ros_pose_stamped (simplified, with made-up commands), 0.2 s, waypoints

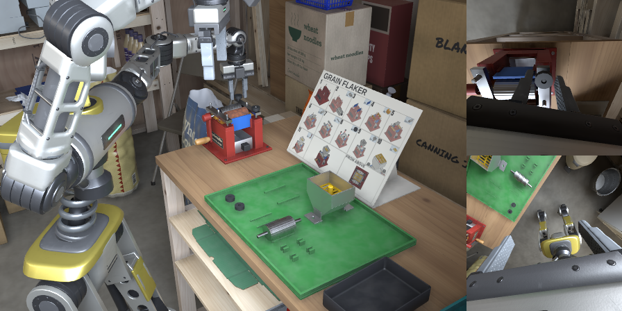R 339 39 506, 0 0 -100, 0 -100 0, 110. L 250 726 164, 0 1 -100, 90 43 1, 37. Base. Camera 564 -904 817, -18 86 -48, 98 18 -5
right_pose: {position: {x: 0.3392, y: 0.0386, z: 0.5063}, orientation: {x: -1.000, y: 0.000, z: 0.000, w: 0.001}}
right_gripper: {position: 0.1100}
left_pose: {position: {x: 0.2498, y: 0.7263, z: 0.1642}, orientation: {x: -0.532, y: -0.847, z: -0.003, w: 0.000}}
left_gripper: {position: 0.0370}
base: {forward: 0.0000, left: 0.0000, turn_left: 0.000}

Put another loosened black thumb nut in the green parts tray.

right_pose: {position: {x: 0.3393, y: 0.0387, z: 0.5063}, orientation: {x: -1.000, y: 0.000, z: 0.000, w: 0.001}}
left_pose: {position: {x: 0.2500, y: 0.7264, z: 0.1639}, orientation: {x: -0.727, y: -0.686, z: -0.003, w: -0.001}}
